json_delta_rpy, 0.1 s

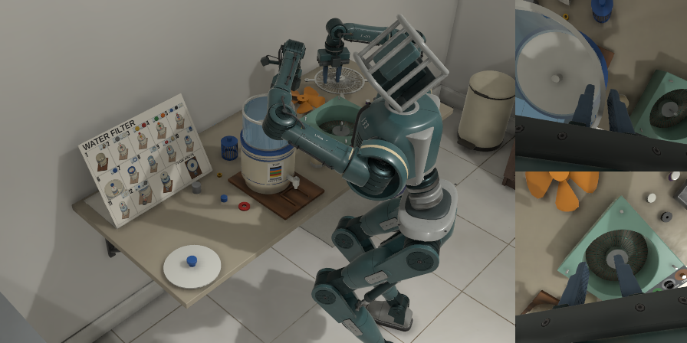R 339 -398 927, 1 0 -100, -87 -50 -1, 37. L 432 -71 1011, 19 -1 -98, -25 -97 -4, 20. Base. Camera -133 1730 2297, 26 -72 -64, -94 -34 0

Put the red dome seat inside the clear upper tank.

{"left": {"position": {"x": 0.3, "y": 0.1, "z": 0.8}, "grip": 0.20}}
